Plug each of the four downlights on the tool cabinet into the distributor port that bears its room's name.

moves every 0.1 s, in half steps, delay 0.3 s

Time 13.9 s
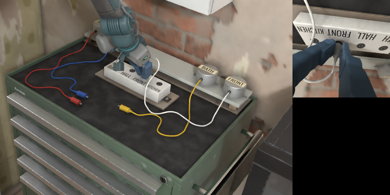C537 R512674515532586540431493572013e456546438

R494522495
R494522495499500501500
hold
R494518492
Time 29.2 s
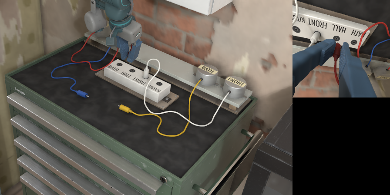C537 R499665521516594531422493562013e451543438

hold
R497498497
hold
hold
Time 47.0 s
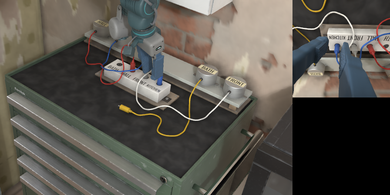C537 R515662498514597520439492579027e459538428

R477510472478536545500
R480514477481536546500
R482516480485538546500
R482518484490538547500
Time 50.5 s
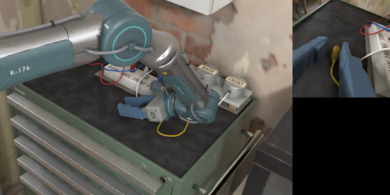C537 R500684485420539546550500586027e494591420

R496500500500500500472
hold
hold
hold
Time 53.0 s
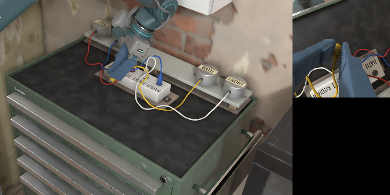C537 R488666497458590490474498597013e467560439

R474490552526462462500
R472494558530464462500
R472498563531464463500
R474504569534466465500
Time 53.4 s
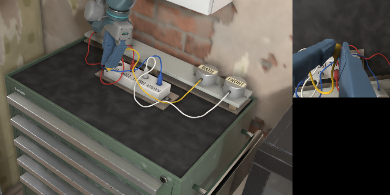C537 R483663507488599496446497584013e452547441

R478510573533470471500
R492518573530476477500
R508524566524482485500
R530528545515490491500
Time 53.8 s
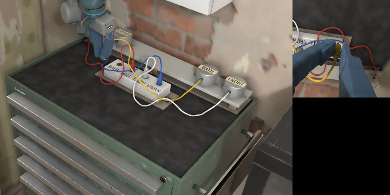C537 R478664521512598518425497566013e441540441

R544524520508496497500
R547516494
R545506476
R533500477502500499500
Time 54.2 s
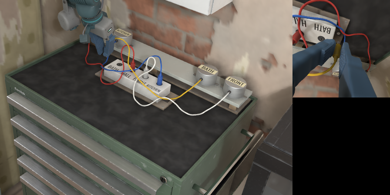C537 R480670534519592534417496556013e440545446

R522498482
hold
hold
hold
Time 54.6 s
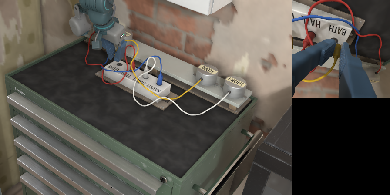C537 R488672531518592535417495556013e445547445

hold
R502498496
R504498495
hold
hold
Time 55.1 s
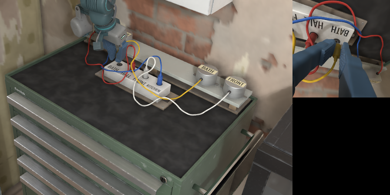C537 R489672530518592535417495556013e446547445

hold
R502496496
R505498497
hold
R502500499
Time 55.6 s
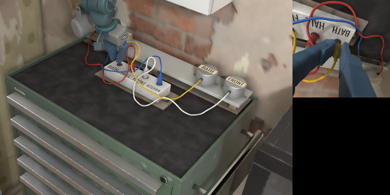C537 R489672530518592535417495556013e446547444

R501504497
R501510497
R501512497
R499510498
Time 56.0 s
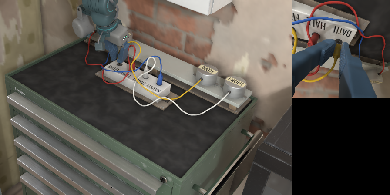C537 R490672530518592535417495556013e447548444

R499510496
R499512496
R499516496
R498518494
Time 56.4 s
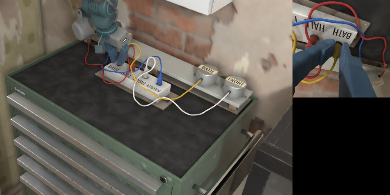C537 R490674530519592535417495556013e447549445

R498518494
R497518492
hold
R498516494
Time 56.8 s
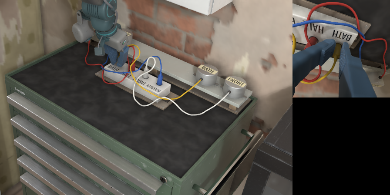C537 R490676530519592535417495556013e447550446

R498504494
R499494496
R499490496
hold
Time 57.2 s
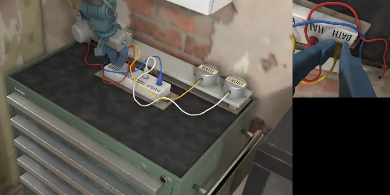C537 R490676530519591536417496556013e447550446

hold
R499494496
hold
hold
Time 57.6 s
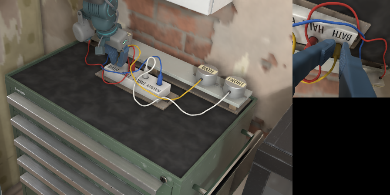C537 R490676530518592534417495556013e447550446

hold
R499496496500500500514
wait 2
R499496496
R499492496
R497484492
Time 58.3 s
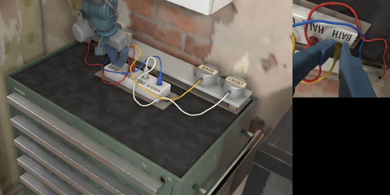C537 R490676530518592535417495556019e447550446

R494470487500500500503
R488452479
R483434475501500497522
R480418470
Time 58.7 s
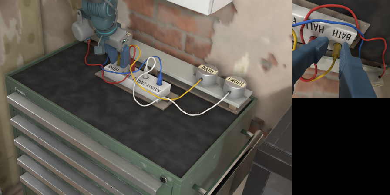C537 R490674529518592535417495556027e447548445

R481412472499502496536
R487416477498504494500
R491432484500502493523
R496454491
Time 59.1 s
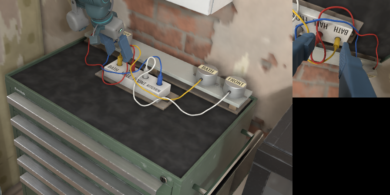C537 R487662525520592535417496556052e443538439

R497474492499502498500
hold
R499494498
hold
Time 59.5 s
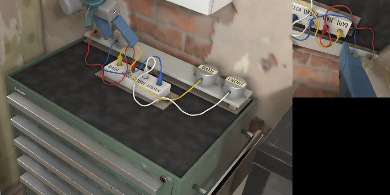C537 R485648521524591535418500557089e438529432

hold
hold
hold
hold
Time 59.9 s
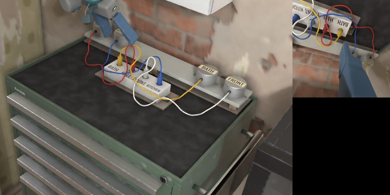C537 R485646521524591534419500558089e437528431

hold
hold
hold
hold
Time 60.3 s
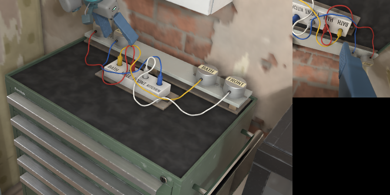C537 R485646521524591534419500558089e437528431

hold
hold
hold
hold
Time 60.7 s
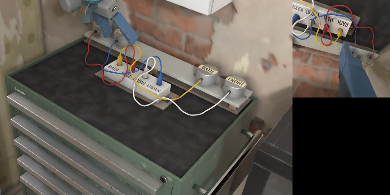C537 R485646521524591534419500558089e437528431

done
